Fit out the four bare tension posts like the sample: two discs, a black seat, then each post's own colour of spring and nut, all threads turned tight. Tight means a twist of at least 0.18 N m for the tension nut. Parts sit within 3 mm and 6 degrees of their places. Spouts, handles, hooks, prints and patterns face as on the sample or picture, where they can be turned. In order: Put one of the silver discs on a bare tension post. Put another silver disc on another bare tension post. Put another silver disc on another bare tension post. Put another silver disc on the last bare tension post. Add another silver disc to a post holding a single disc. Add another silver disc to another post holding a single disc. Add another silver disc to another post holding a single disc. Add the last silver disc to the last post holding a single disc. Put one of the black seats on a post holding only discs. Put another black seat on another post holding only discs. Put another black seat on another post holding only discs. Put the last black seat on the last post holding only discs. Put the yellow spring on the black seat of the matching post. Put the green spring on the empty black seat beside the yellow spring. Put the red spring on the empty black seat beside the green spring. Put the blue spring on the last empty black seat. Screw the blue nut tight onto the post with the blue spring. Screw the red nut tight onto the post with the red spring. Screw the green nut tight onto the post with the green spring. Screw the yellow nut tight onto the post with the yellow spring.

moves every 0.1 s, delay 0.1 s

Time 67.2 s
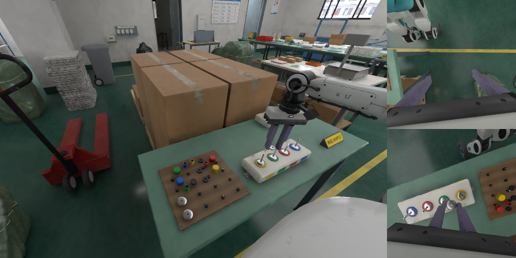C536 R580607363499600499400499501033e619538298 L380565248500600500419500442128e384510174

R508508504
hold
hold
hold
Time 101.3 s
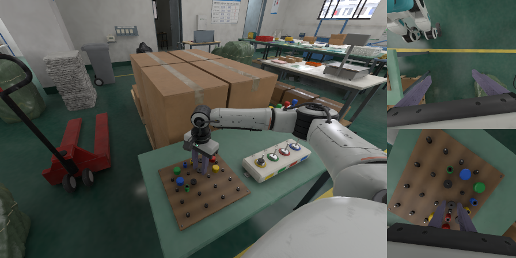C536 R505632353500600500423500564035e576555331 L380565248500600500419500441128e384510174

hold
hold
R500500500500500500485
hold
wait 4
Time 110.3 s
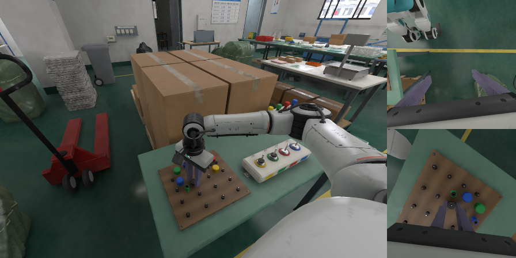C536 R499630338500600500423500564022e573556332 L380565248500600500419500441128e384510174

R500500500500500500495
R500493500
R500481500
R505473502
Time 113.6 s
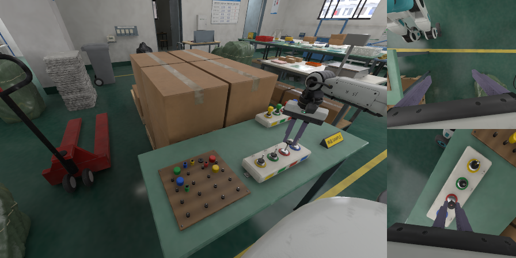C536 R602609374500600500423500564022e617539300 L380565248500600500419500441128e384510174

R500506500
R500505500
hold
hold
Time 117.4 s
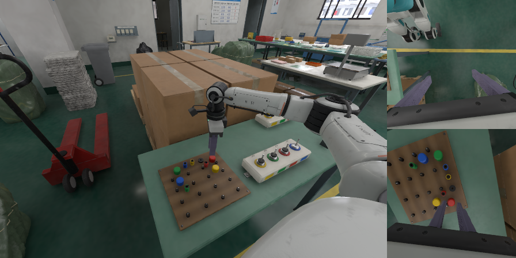C536 R515619368500600499501501600032e582549330 L380565248500600500419500441128e384509174

R476512499501513501500
R489508499500508501500
R497503500
hold
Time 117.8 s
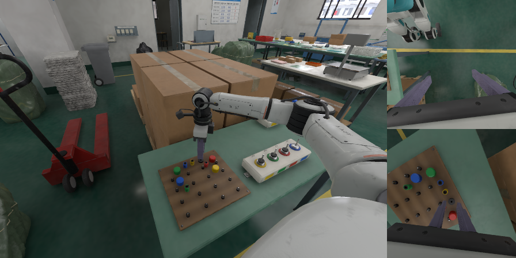C536 R506623367500600500516500599032e573552333 L380565248500600500419500442128e384510174

hold
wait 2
R500514500
R501528499
R501525499
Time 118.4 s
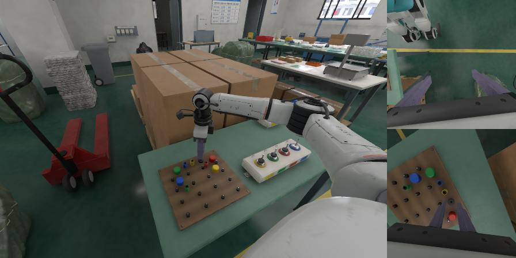C536 R506625368500600500516500599032e573553333 L380565248500600500419500441128e384510174

R500513500
R500505500
hold
hold
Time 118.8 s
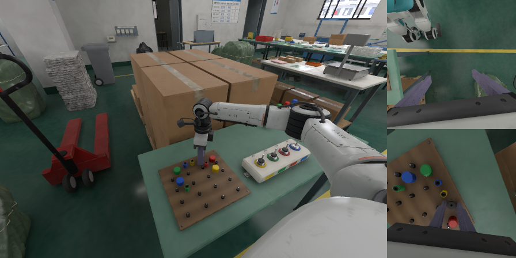C536 R507632367500600500516500599032e573556332 L380565248500600500419500441128e384510174

R500500500500500500487
hold
hold
hold
R500497500
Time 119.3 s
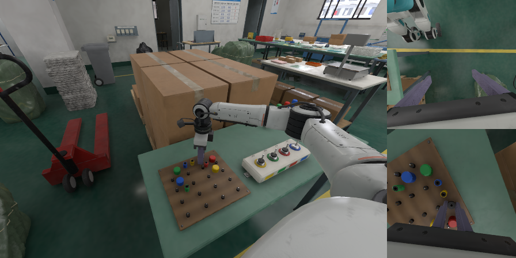C536 R507632367500600500516500599024e573556332 L380565248500600500419500441128e384510174

R500486500500500500493
R501474500500501500504
R508469500
R517470502
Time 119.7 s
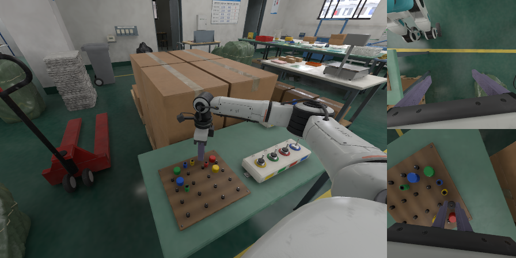C536 R507625367500600500517500599023e573554332 L380565248500600500419500441128e384510174

R532478504
R545487505
R551491505
R552492506
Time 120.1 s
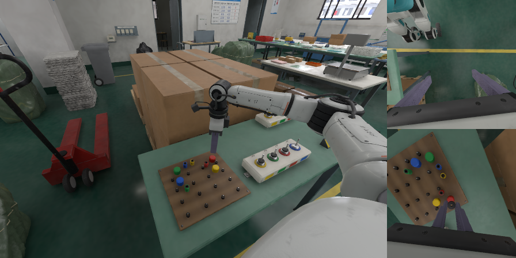C536 R523616369500600500517500599024e584549329 L380565248500600500419500442128e384510174

R552491506
R551491506
R551491506
R552492506
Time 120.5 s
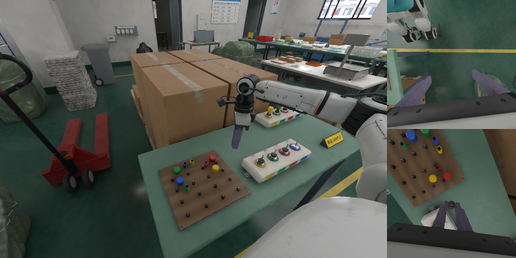C536 R546612372499600500517500599024e598546321 L380565248500600500419500441128e384510174

R552492507
R551491506
R551491506
R552492506
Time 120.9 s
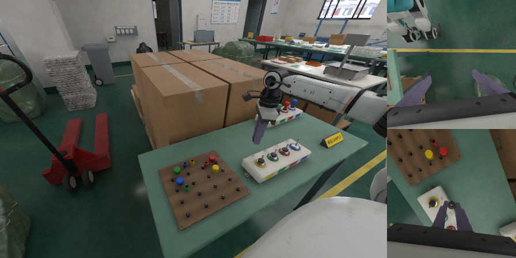C536 R569608375499600500517500599024e608542313 L380565248500600500419500441128e384510174

R552495506
R552497506
R552498507
R552500507
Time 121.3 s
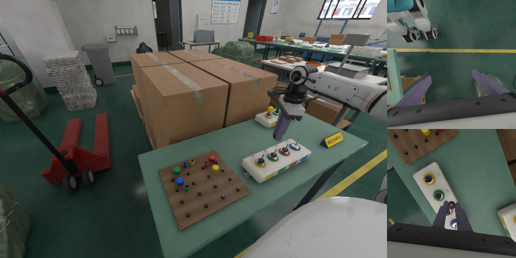C536 R592606378499600499517501599024e613540307 L380565248500600500419500441128e384510174

R552501506
R550501506
R537506504
R523511503
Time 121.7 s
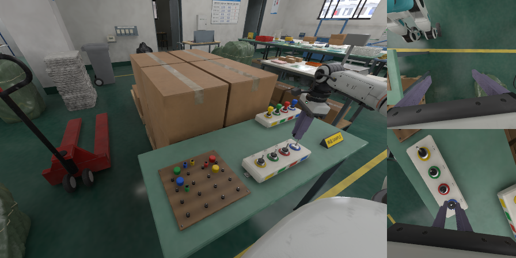C536 R614606381499600499517501599024e613540306 L380565248500600500419500441128e384510174

R510508502
R502503501
R500500500
hold
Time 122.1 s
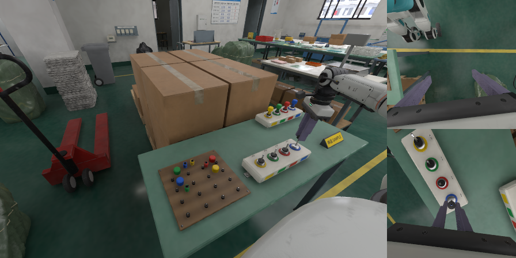C536 R618609382500600500517500599024e613540307 L380565248500600500419500441128e384510174

hold
R500501500
R500502500
R500503500
R500504500
R499505500
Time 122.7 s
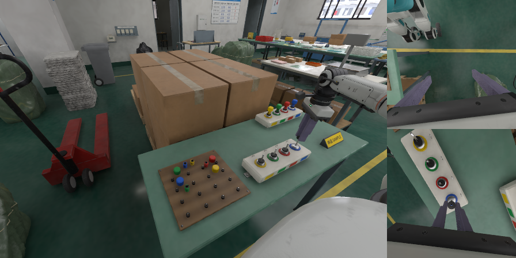C536 R619610382500600500517500599024e613540307 L380565248500600500419500441128e384510174

R500505500
hold
hold
hold
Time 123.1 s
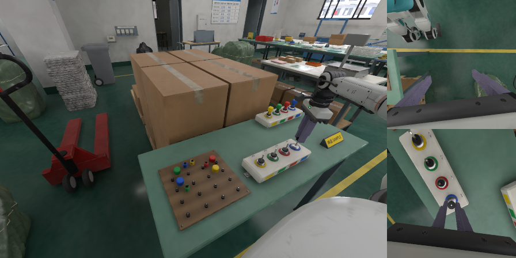C536 R618612382500600500517500599024e613541307 L380565248500600500419500442128e384510174

R500507500
R499515500
R499517500
R500516500
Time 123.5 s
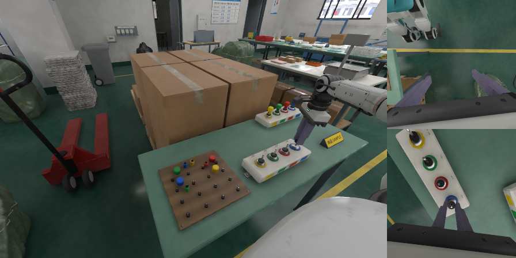C536 R618616382500600500517500599024e612541307 L380565248500600500419500442128e384510174

R500511500
R500506500500500500510
R500502500501500500508
hold
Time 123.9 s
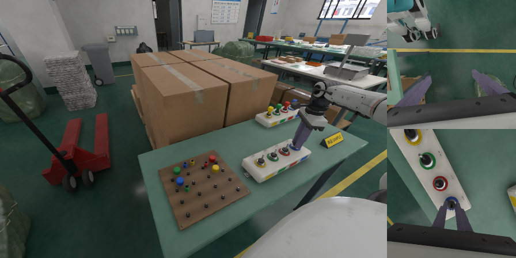C536 R618620382500600500517500599024e612542308 L380565248500600500419500441128e384510174

hold
hold
hold
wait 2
R500486500
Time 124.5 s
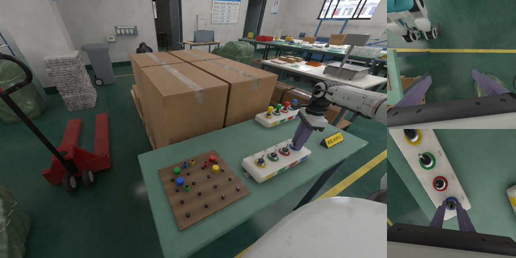C536 R618620382500600500517500599032e612541307 L380565248500600500419500441128e384510174

R499472500500500500495
R496467499
R488469498
R473481496
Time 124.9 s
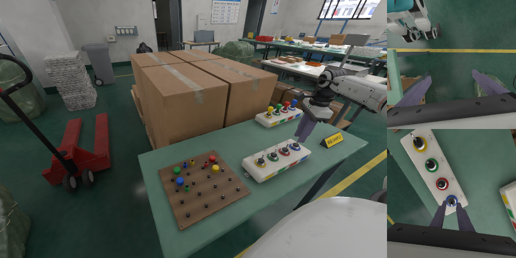C536 R617609382500600501517499599027e613540306 L380565248500600500419500441128e384510174

R458494494
R450501493
R448502492
R448502492
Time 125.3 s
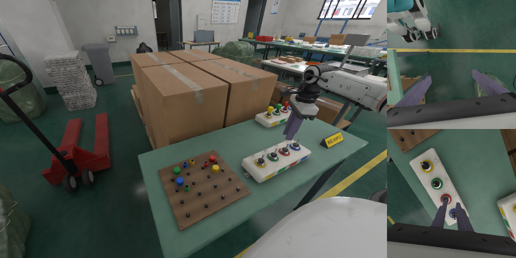C536 R598606379501600501517499599027e614539305 L380565248500600500419500441128e384510174

R448502492
R448504492
R448506492
R448508493
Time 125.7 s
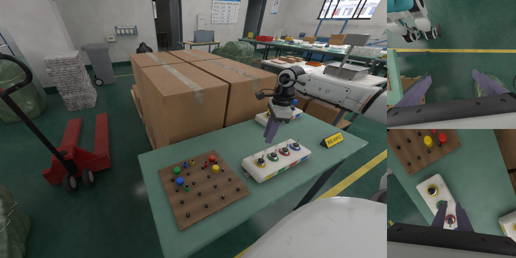C536 R575607375501600501517499599027e612540308 L380565248500600500419500441128e384509174

R448509493
R449509492
R449509492e479508520
R449509492e477506520
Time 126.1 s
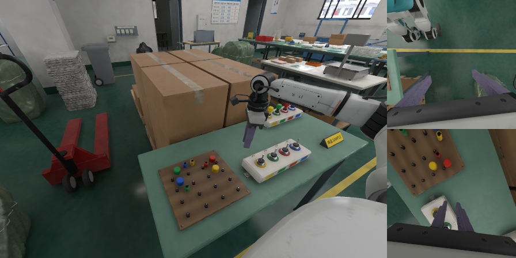C536 R552611371500600500517500599027e605545315 L380565248500600500419500441128e384510174

R448509493
R449509493
R449509492
R449509492
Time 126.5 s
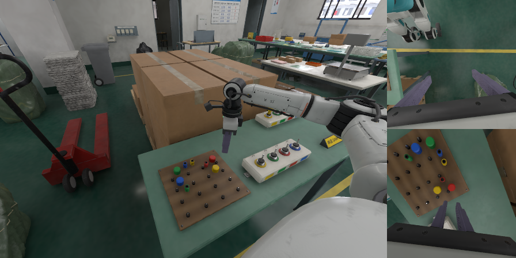C536 R529615367500600500517500599027e593549324 L380565248500600500419500441128e384509174

R449509493
R449509493
R451509493
R461511494
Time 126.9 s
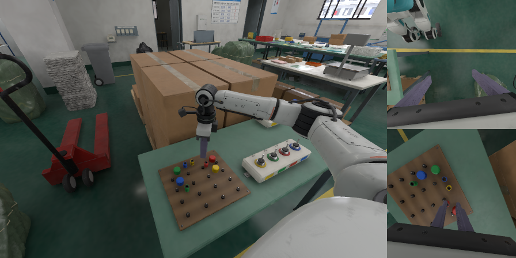C536 R506619364500600500517500599027e577553331 L380565248500600500419500441128e384509174

R474512496
R488508498
hold
hold
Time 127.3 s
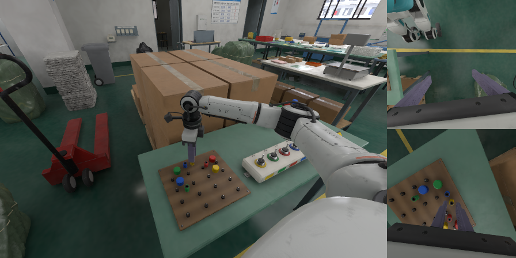C536 R497623362500600500517500599027e566556334 L380565248500600500419500442128e384509174

hold
R500510500
R500520500
R500519500
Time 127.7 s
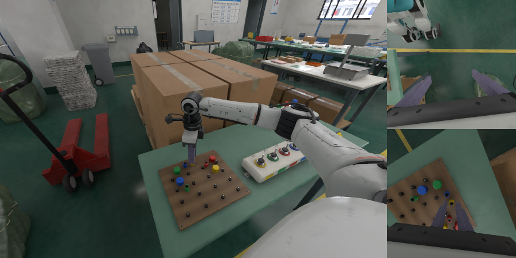C536 R497626362500600500517500599027e567557334 L380565248500600500419500441128e384509174

R500511500
R500505501
hold
R500500500
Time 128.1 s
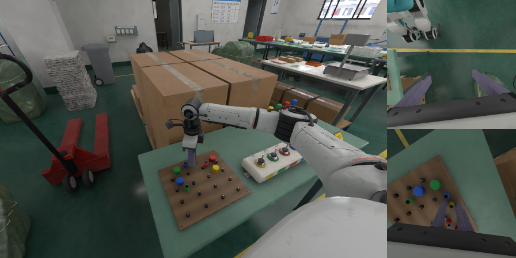C536 R497630362500600500517500599027e566559333 L380565248500600500419500441128e384510174

hold
R500500500500500500485
R500500500
hold
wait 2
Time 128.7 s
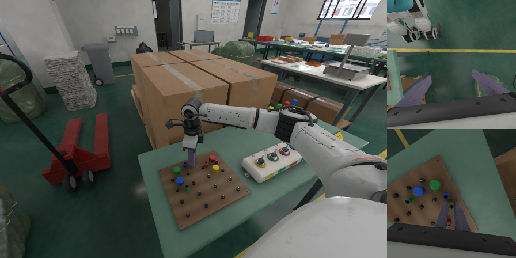C536 R497630362500600500517500599017e566559333 L380565248500600500419500441128e384510174

hold
R500498500500500500493
R500487500500500500504
R501476500
R506469499
R514468498
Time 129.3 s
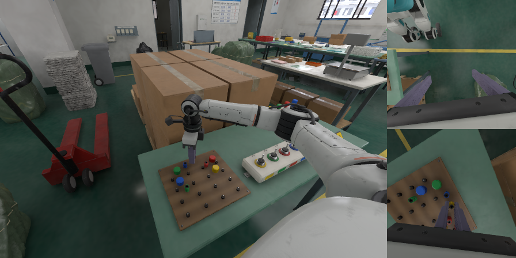C536 R497625362500600501517499599016e567557333 L380565248500600500419500441128e384509174

R529476498
R542485496
R548489496
R549490495
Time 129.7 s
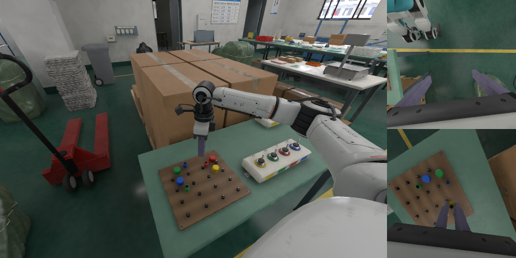C536 R509614361500600501517499599017e578552331 L380565248500600500419500442128e384509174

R549490495
R548490496
R548490496
R549489496
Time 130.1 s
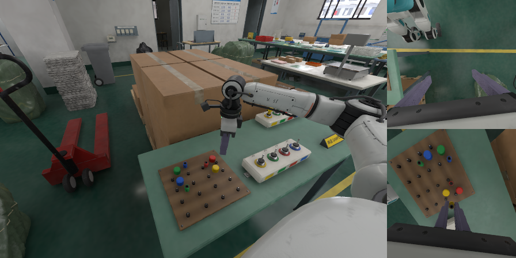C536 R531609360500600501517499599017e596547322 L380565248500600500419500441128e384510174

R549489495
R549491495
R548494496
R545498497
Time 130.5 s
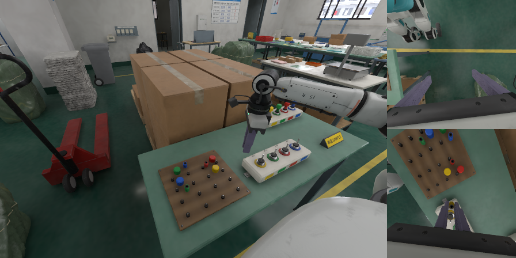C536 R553605358500600501517499599017e611541309 L380565248500600500419500441128e384510174

R535505497499500499500
R522510498
R510508499
hold
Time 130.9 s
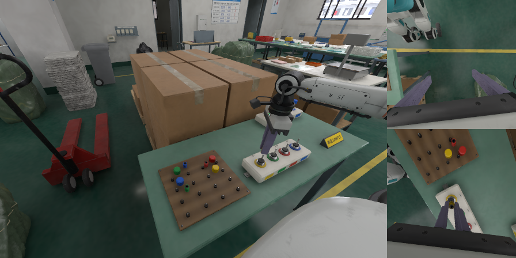C536 R568606357500600500517500599017e617537300 L380565248500600500419500441128e384510174

R500500500
hold
hold
R500502500
R500504500
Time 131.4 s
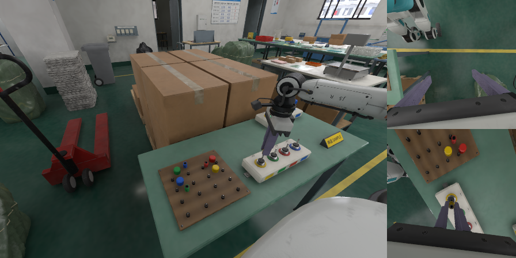C536 R569607357500600500517500599017e618536300 L380565248500600500419500441128e384510174

R500506500
R499506500
hold
R500501500
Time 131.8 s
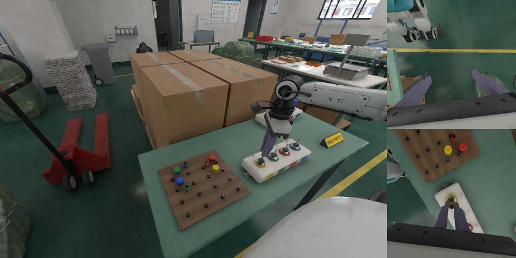C536 R569609357500600500517500599017e617536300 L380565248500600500419500441128e384509174

hold
hold
R500509500
R500518500
R500517500
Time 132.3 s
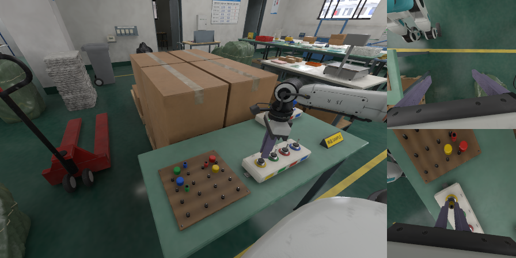C536 R569612357500600500517500599017e617537300 L380565248500600500419500441128e384509174

R500510500500500501510
R500504500501500501508
hold
hold
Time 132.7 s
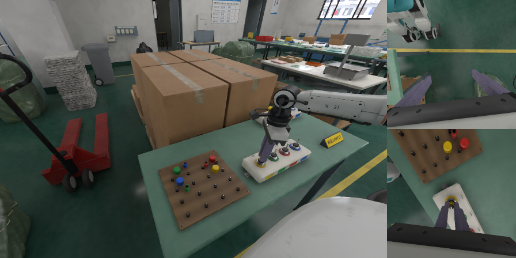C536 R569616357500600500517500599025e617537300 L380565248500600500419500441128e384509174

hold
hold
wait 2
R500487500
R498474499500500500503
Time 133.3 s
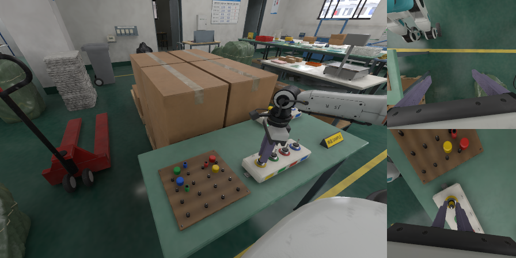C536 R569616357500600500517500599025e617536300 L380565248500600500419500441128e384510174

R489474496
R478483493
R465495489
R455504486
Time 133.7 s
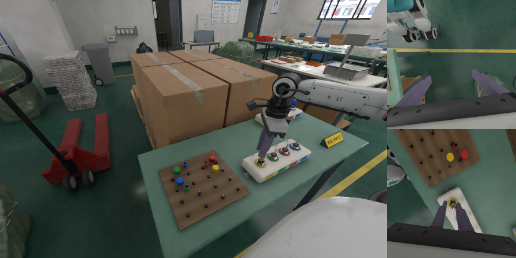C536 R562606354500600501517499599028e617537301 L380565248500600500419500441128e384509174

R451509484
R450511484499500500500
R450511484e475514529
R450511484
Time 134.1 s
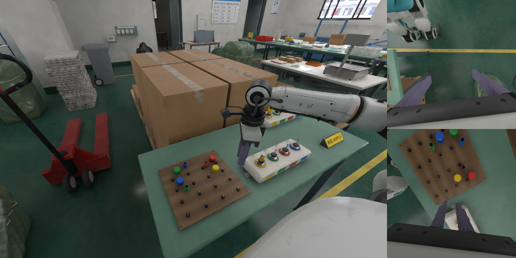C536 R540610347500600500517500599028e609543312 L380565248500600500419500441128e384509174

R450510484
R451511483
R451511484
R450511484
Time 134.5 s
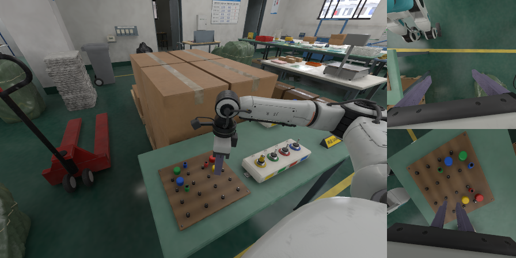C536 R518615339500600500517500599028e594549323 L380565248500600500419500441128e384509174

R451511484
R453511485e456511515
R463512488
R475512492
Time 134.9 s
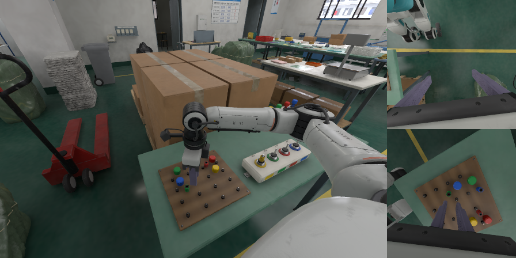C536 R497620332500600500517500599028e574556332 L380565248500600500419500441128e384510174

R488509495
hold
hold
hold
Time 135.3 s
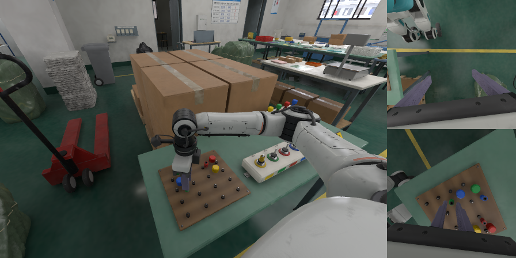C536 R493623331500600500517500599028e568559333 L380565248500600500419500442128e384510174

hold
R500510500
R500520500
R500519500
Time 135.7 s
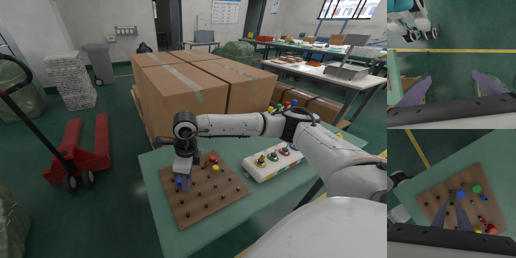C536 R493626331500600500517500599028e568559333 L380565248500600500419500441128e384510174

R500511501
R499505501
R500501500
hold
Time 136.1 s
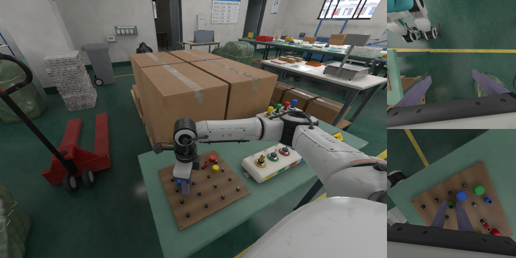C536 R493630331500600500517500599028e568561332 L380565248500600500419500441128e384510174

hold
R500500500500500500484
hold
hold
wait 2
